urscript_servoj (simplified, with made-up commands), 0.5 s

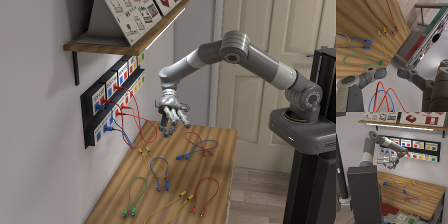R joints 4 52 -49 96 -68 -112 46, 594 -173 1030, 27 66 -70, -13 74 66, 24, tips 0 -25 157, 30 123 159, 0 22 160, -30 125 157. Torso joints 826. Base. Camera 1164 1232 1852, -34 -84 -42, -93 37 1
servoj([0.0626, 0.9095, -0.8538, 1.6733, -1.1859, -1.9582, 0.7987])
rq_move(215)
set_thumb([0.000, -0.025, 0.157])
set_index([0.030, 0.123, 0.159])
set_middle([0.000, 0.022, 0.160])
set_ring([-0.030, 0.125, 0.157])
set_torso([0.826])
set_base([0.000, 0.000, 0.0000])

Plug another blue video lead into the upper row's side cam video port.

servoj([-0.1197, 1.1697, -0.9208, 1.6621, -1.1492, -1.8401, 0.0419])
set_thumb([0.000, -0.024, 0.157])
set_index([0.030, 0.125, 0.156])
set_ring([-0.030, 0.124, 0.158])
